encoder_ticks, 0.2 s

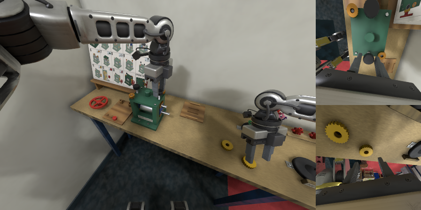R joints 91 77 -110 116 -82 99 33, 255 -357 898, -50 -5 -87, 11 -99 0, 55. L joints 109 7 -105 75 -68 84 120, 476 -10 1029, 0 0 -100, 82 -57 0, 37. Torso joints 415. Base. Camera 122 -1 1292, 72 -1 -70, -1 -100 0
3084,2923,801,3365,1119,3170,2420,55,3290,2128,856,2898,1270,3000,3408,37,415,0,0,2048

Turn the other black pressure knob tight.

3085,2924,802,3366,1120,3171,2420,55,3324,2118,806,2898,1318,2969,3717,37,415,0,0,2048
